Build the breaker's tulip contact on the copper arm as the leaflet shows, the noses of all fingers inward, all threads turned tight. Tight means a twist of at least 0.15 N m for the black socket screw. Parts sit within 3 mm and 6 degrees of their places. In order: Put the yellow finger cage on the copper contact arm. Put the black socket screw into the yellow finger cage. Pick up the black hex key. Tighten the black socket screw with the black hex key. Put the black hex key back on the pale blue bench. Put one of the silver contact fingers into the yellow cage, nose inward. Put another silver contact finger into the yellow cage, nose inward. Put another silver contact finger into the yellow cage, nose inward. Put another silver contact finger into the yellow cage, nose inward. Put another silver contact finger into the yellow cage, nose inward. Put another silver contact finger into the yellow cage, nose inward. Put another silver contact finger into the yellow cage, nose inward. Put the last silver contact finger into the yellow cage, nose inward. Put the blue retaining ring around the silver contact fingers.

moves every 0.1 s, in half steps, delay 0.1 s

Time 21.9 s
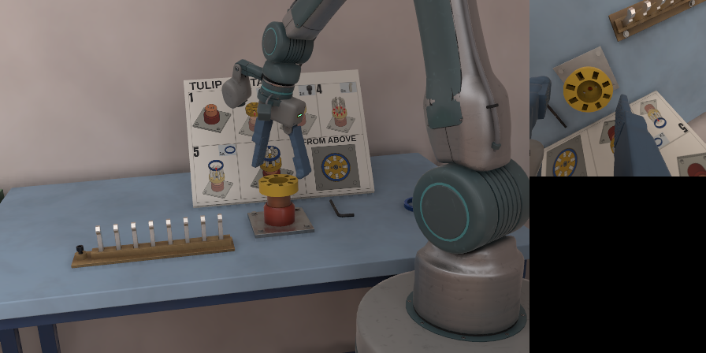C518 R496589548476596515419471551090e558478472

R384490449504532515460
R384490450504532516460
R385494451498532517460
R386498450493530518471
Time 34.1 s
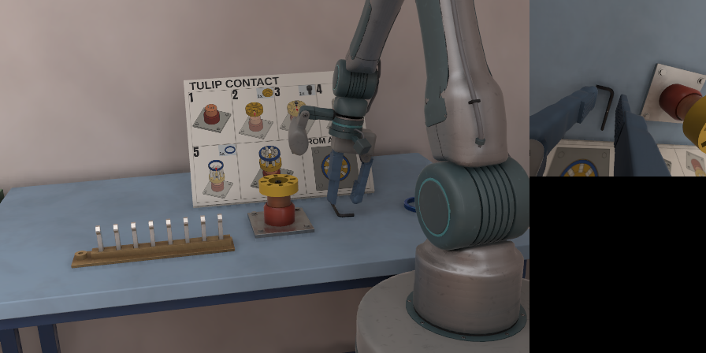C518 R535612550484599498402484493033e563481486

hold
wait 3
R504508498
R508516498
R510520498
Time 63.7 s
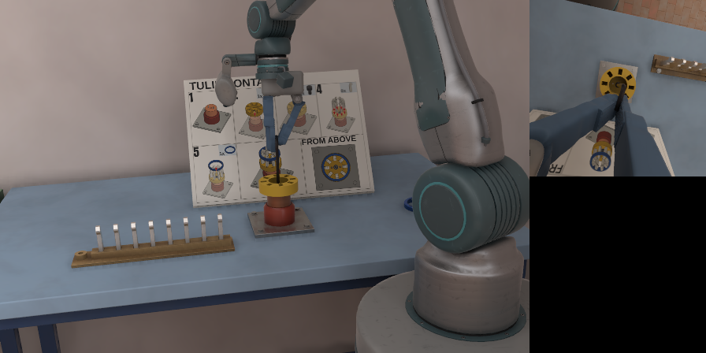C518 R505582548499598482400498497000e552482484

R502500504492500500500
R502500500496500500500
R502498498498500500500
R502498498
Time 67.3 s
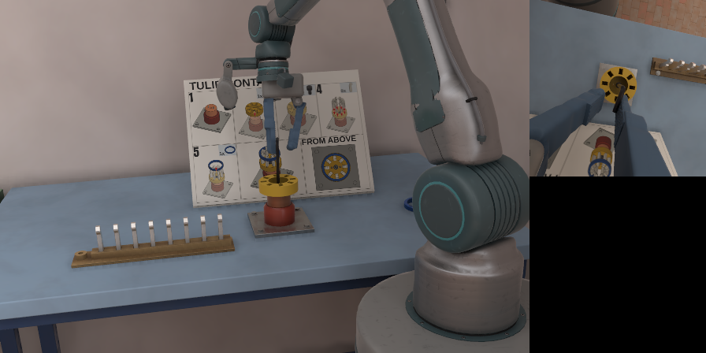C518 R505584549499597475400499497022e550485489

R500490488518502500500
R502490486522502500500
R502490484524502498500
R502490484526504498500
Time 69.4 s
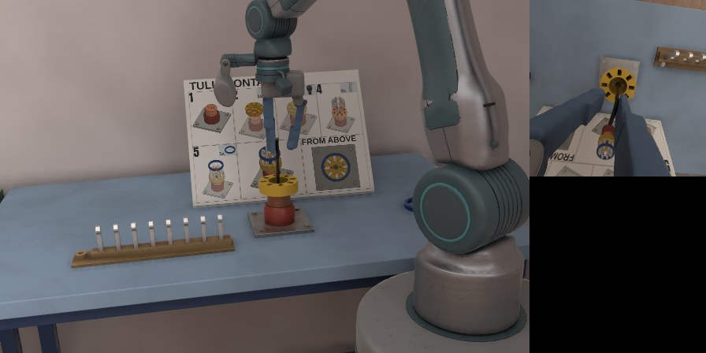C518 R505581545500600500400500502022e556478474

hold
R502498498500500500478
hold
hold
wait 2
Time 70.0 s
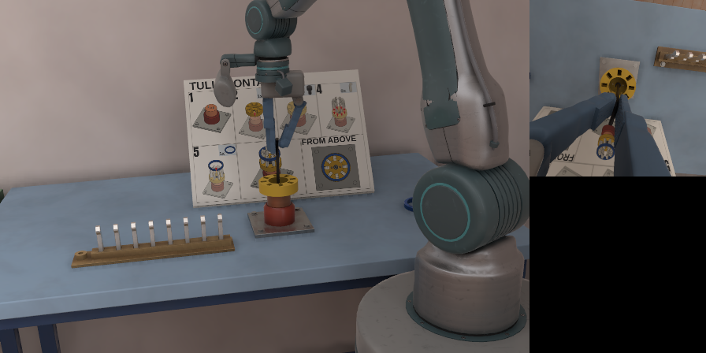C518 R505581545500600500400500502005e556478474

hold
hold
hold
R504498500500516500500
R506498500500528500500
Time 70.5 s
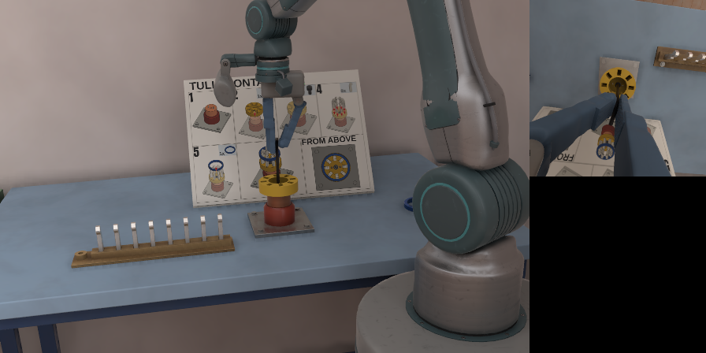C518 R505581545500600500400500504005e556478474

R506498500500522498500
R504498499500514498500
R506498499500526500500
R508498498500544500500
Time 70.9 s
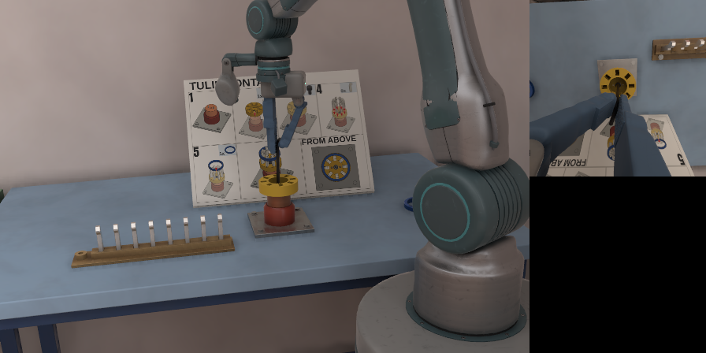C518 R506581545500600500402500520005e556478474

R508498498500550500500
R508498497499544498500
R506498499499538498500
R506498499500532500500
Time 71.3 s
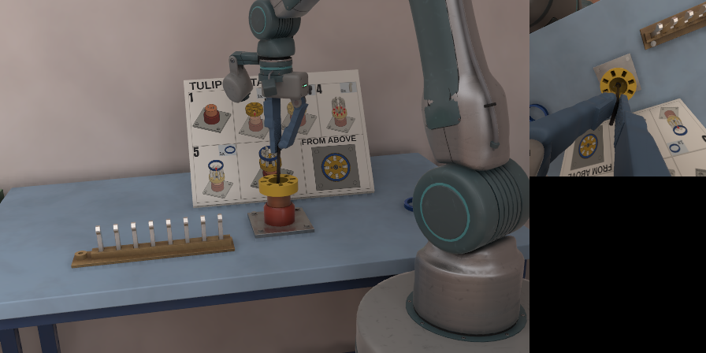C518 R507581545500600500414500551005e557478474

R504498500500526500500
R504498499500520500500
hold
hold
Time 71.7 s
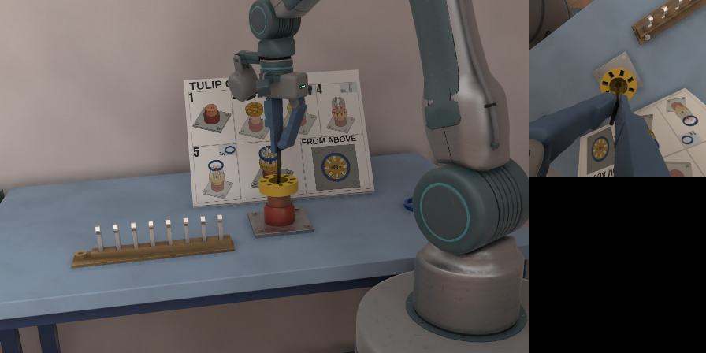C518 R507581545500600500422500563005e557478473

R503498500500498500500
R501498502500490500500
R501494502500488500500
R501486502500490500500
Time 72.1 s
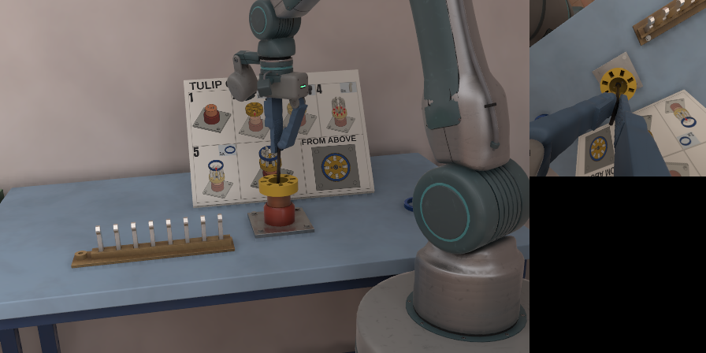C518 R507581545500600500420500559005e557478473

R503472500
R507458503504492502500
R522464514515480507500
R543472531528466510500
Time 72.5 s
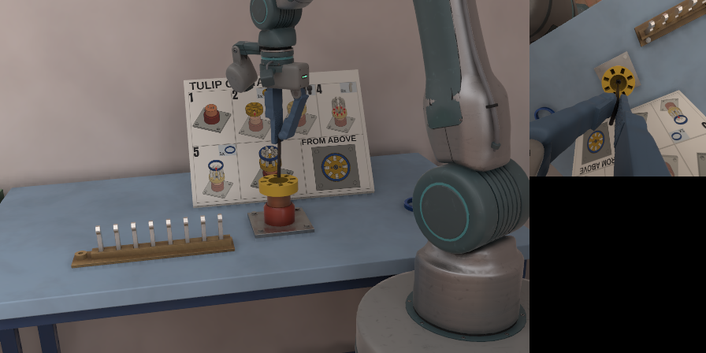C518 R509575547498600504414496551005e560477470

R565490547542454507500
R577514556552446499500
R580548558553446487500
R574572554550452474500
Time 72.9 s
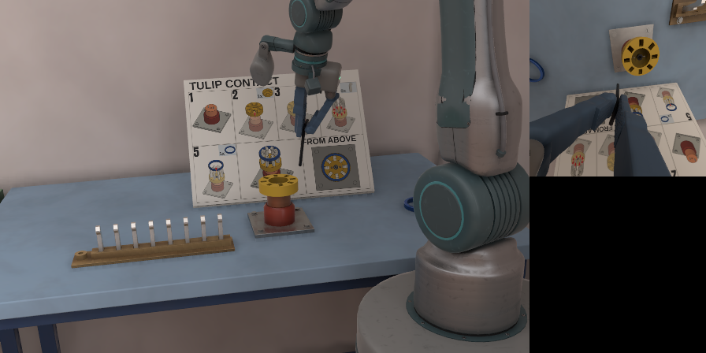C518 R522576557490594532403484518005e567475461

R557580539539466474500
R535574522526478481500
R516568507514488489500
R504562498504496496500
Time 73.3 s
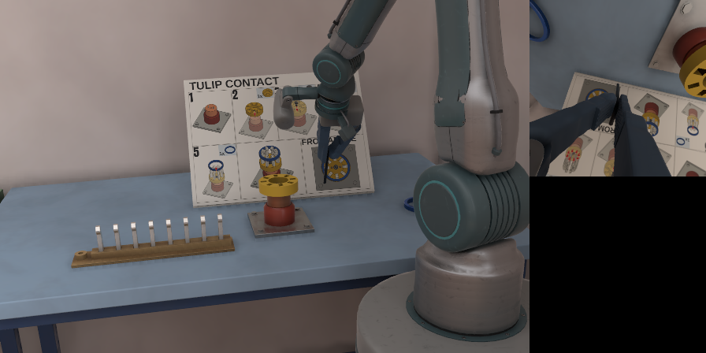C518 R532593565495585552400499493005e566475464

R500542494
R501524490
R501514482496500500500
R504510476492500499500
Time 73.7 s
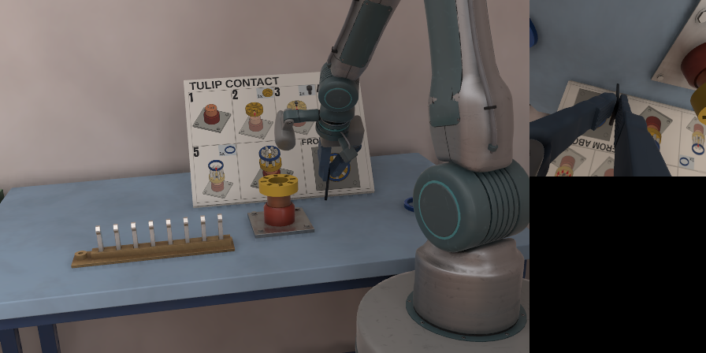C518 R532602564496585553400500492005e563477471

R506512472486500499500
R506518470482500499500
R504528466476500498500
R504534466470502496500
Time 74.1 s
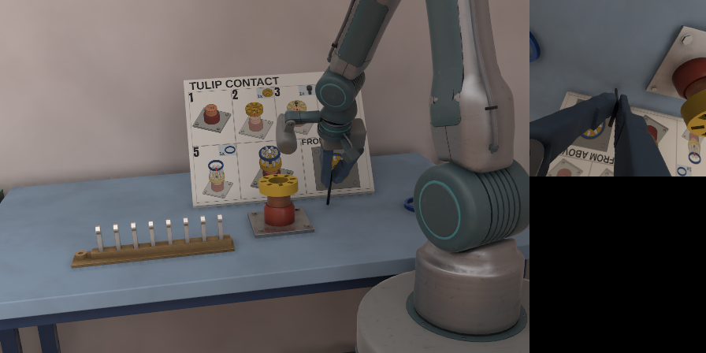C518 R533605557496591542400500492005e563477471

R502536470466502496500
R502532472466500498500
R502530474468498498500
R502530476470500500500
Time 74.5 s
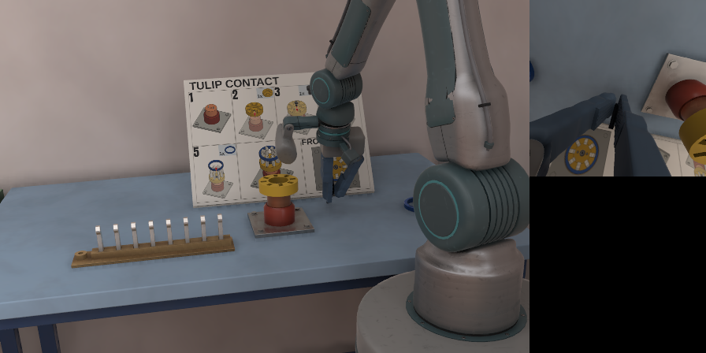C518 R533611552498597522400500492005e561478477

R501526480472500504500
R503522484475500510500
R503516488481500517500
R500512492485498519500
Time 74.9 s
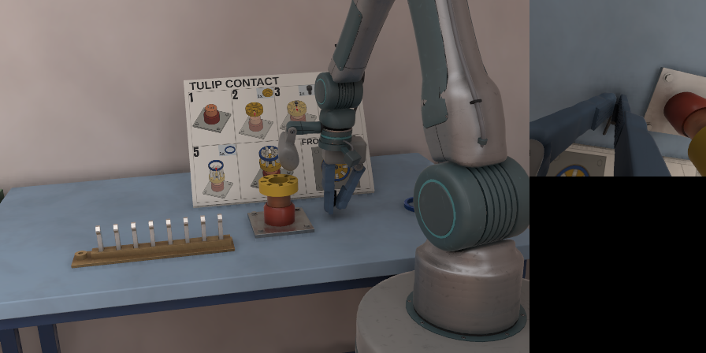C518 R534617548493600504400494492005e559481485

R500506496491500516500
R500504498498500512500
R500500498
hold
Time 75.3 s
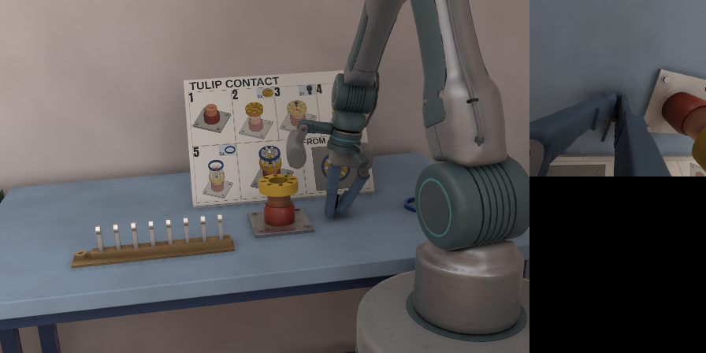C518 R534619548482598499402482492005e562482489

hold
hold
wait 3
R500500498
hold
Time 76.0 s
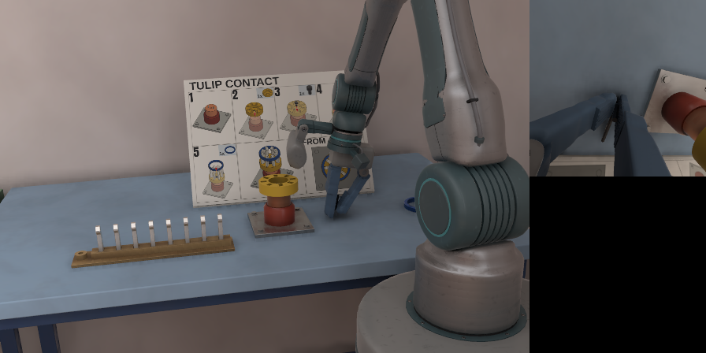C518 R533619548483598499402483492005e562482489

hold
R500498498498500500500
hold
R500498498500500500527
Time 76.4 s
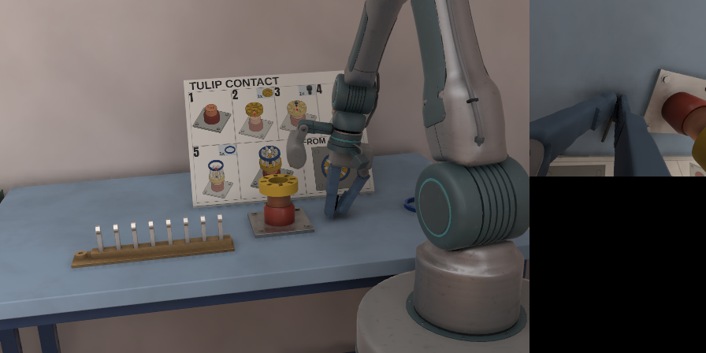C518 R533619548483598499402483492005e562482489

hold
hold
hold
R502496498
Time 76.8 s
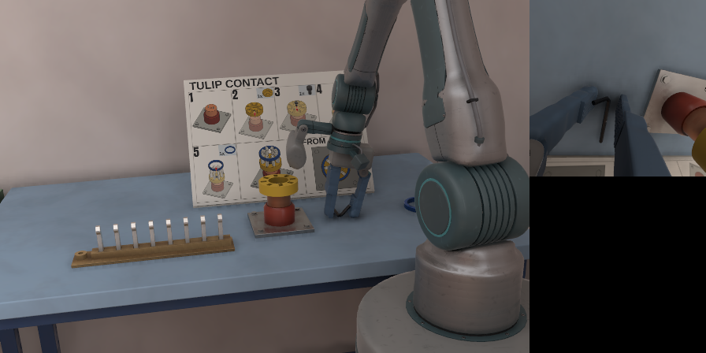C518 R533619548483598499402483492033e562482489

R502490498
R500484498
R500478498
R500472498
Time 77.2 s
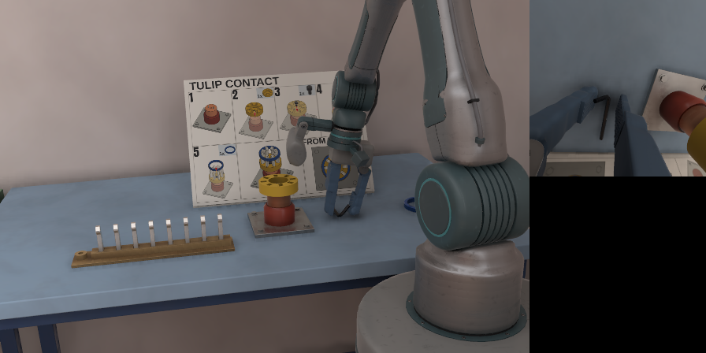C518 R533617548483598499402483492033e562482488

R500468500
R500474498
hold
hold
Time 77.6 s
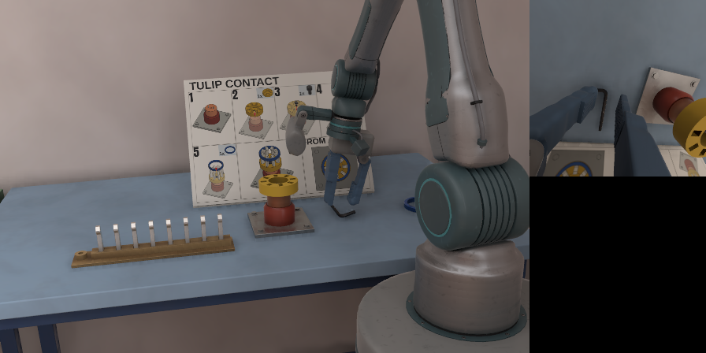C518 R533611548483599499402483492033e563480484

hold
hold
hold
R502450492500500500483
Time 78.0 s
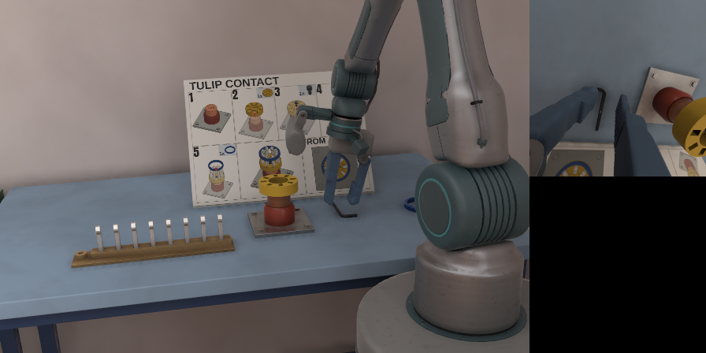C518 R533611548483598499402483492033e563480484

R502402486
R496388480504500502500
R484404478510500502500
R454426475526500504500
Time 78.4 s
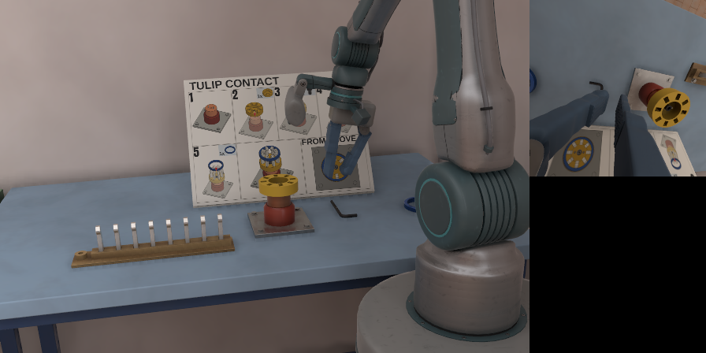C518 R533593545482598501402482492016e567476471

R420448469540500507500
R396472459544500508500
R382488455536500510500
R378500452516498510500
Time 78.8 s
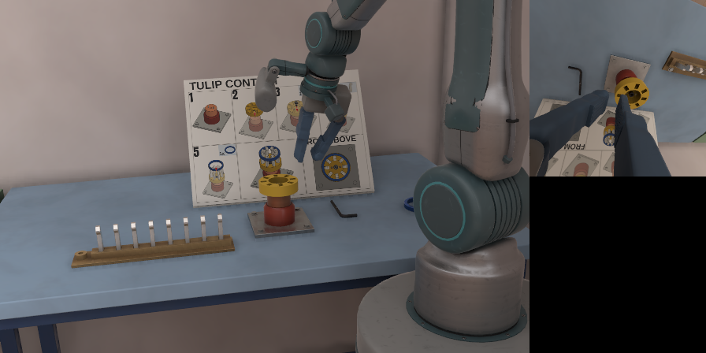C518 R514583537478593528403481487016e572474452

R377508448496494504500
R381516444476494488500
R388524443464496474500
R403534450461496467500
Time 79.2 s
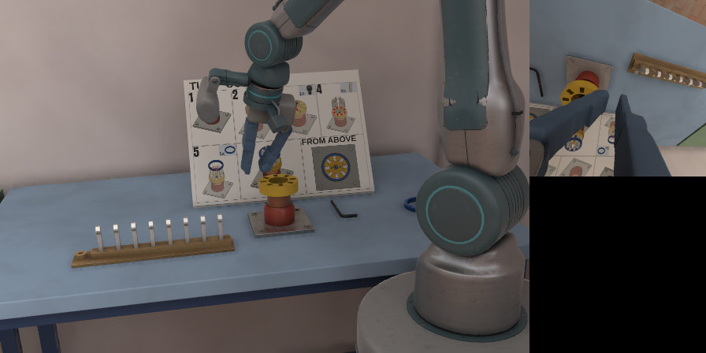C518 R488586527482596522402484486016e565475457

R424544457464496470500
R458558474476498482500
R487566488489500493500
R503542496
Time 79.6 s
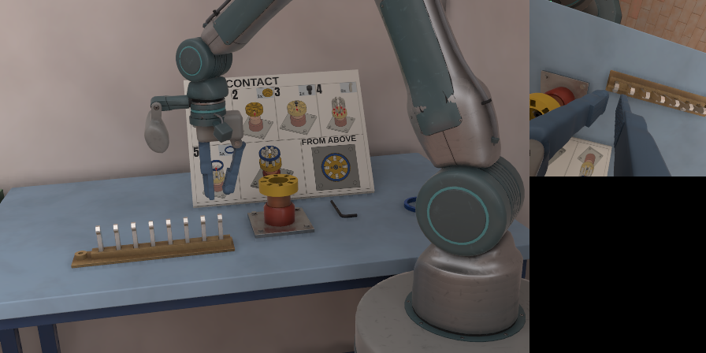C518 R474597520500600501401500486016e542481472

R503514496
hold
R502498498
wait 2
R502496500
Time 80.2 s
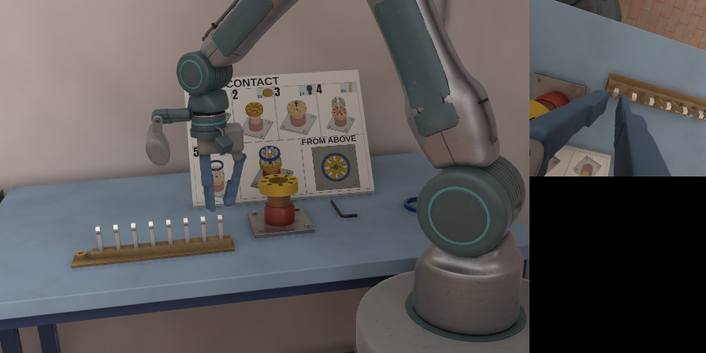C518 R474601519500600500401500486016e539483474

hold
hold
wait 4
R504516501500498500500
R504534501
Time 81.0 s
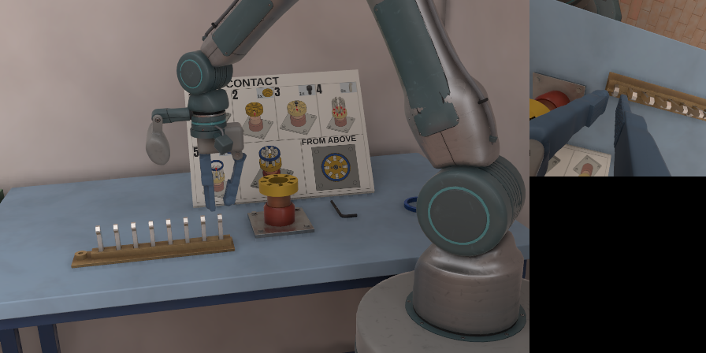C518 R474601519500600500401500486016e539483474

R502542500
R502538498
R504526499
R506514499
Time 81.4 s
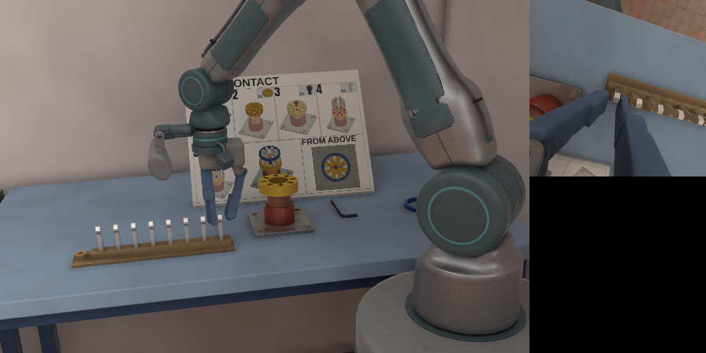C518 R475609520500600500401500485016e536485477

R506504499
hold
hold
R500498498500500500484
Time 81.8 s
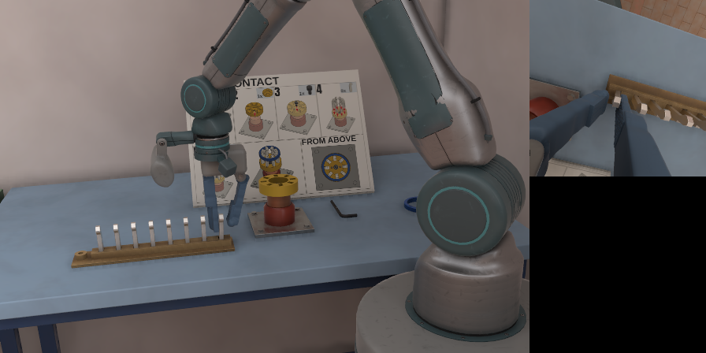C518 R475611520500600500401500485016e535485477

hold
hold
hold
hold
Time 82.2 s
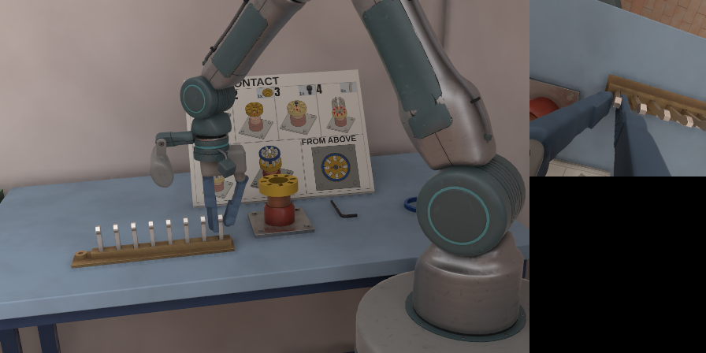C518 R475612520500600500401500485007e535485477

hold
hold
hold
R502476498
R502450500
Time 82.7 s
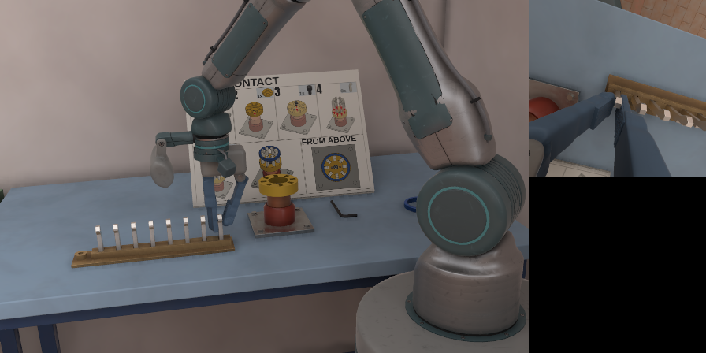C518 R475612520500600500401500485007e535485477

R506412501502502502500
R511390510505508507500
R538402535517524521500
R563434563529542531500
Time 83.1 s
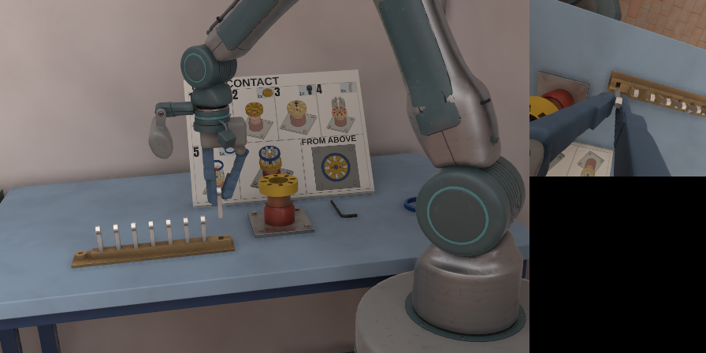C518 R476595521498600502401498488007e544481471

R582456577525554535500
R585468581514556527500
R590486580491558506500
R593500572469556486500
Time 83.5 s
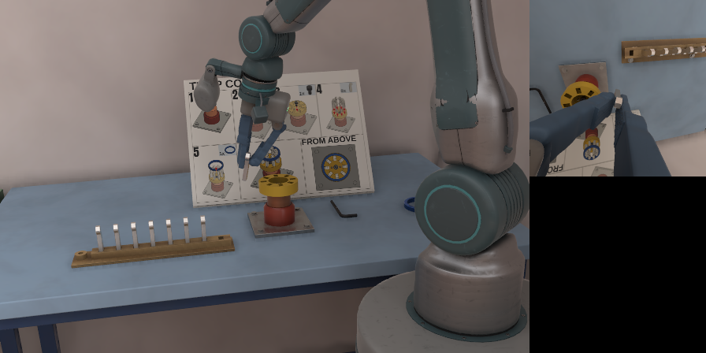C518 R492584536479595522406475521007e562475462

R582514562464550476500
R567524547467540475500
R540522524481524482500
R515516506
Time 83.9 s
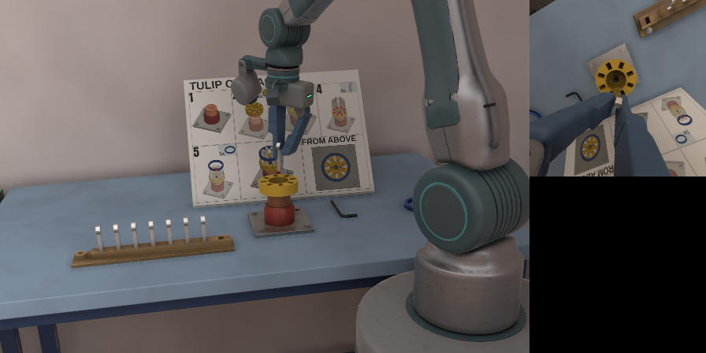C518 R509586550496600503419495558007e557479476

R503506498
hold
hold
hold
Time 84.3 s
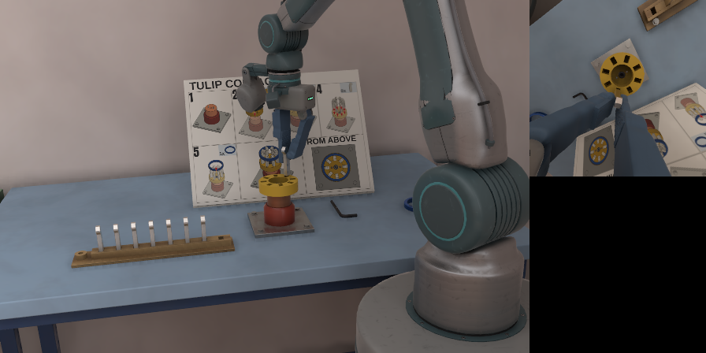C518 R511588551500600500421500561007e555480479

hold
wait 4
R500500497500500503500
hold
R502502499500500503500
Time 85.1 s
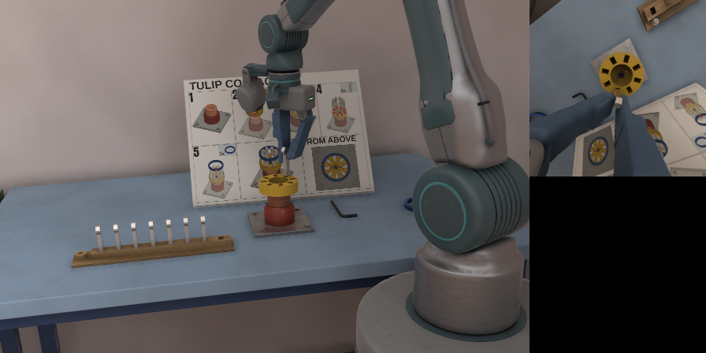C518 R511589551500600500421500561007e555480479

R502504499
R502510499
R502514499
R502512499
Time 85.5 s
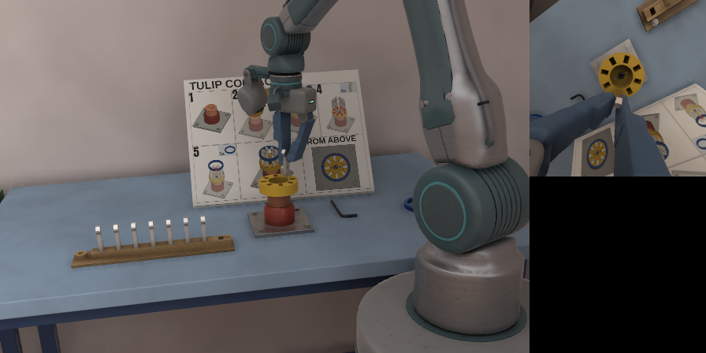C518 R511590551498600500421499561007e555480479

R502510499
R502506499
R502502499
hold
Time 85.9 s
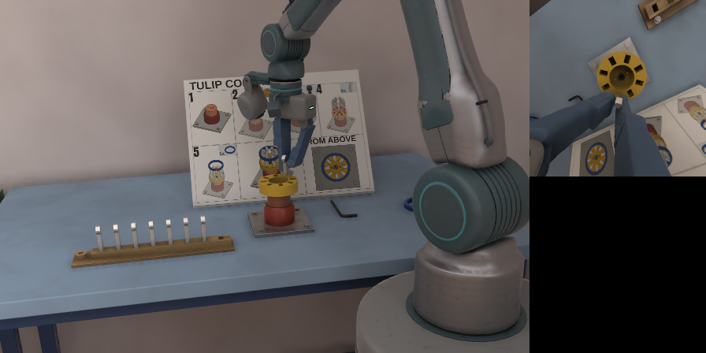C518 R511593551498600500421499561007e554480480

hold
R502502499500500500510
R502502499500502500507
hold
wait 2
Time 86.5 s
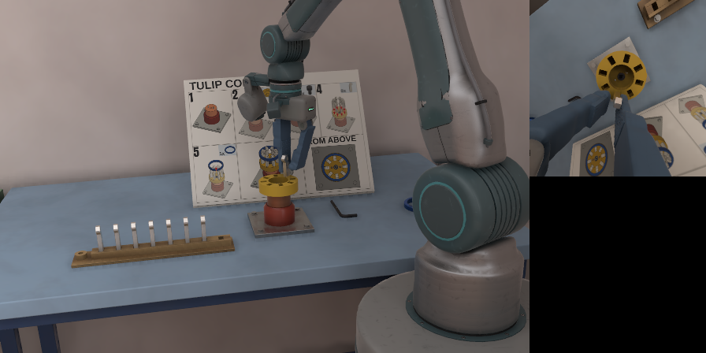C518 R511594551499600499421499561014e554481481

hold
hold
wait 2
R502474499500498500503
R499450498
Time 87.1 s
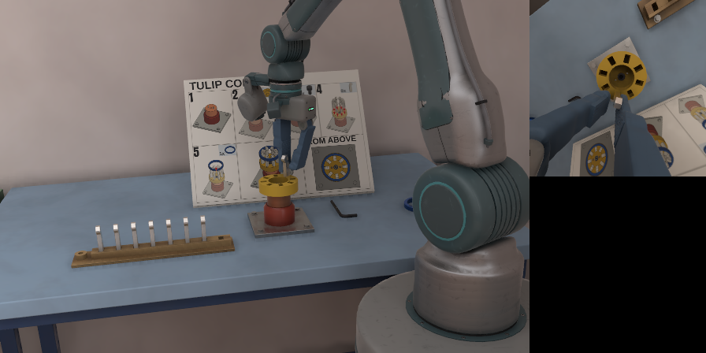C518 R511593551499600499421499561014e554481481

R493434495505496503500
R484434490512492509500
R458452475529480518500
R430476458545468526500
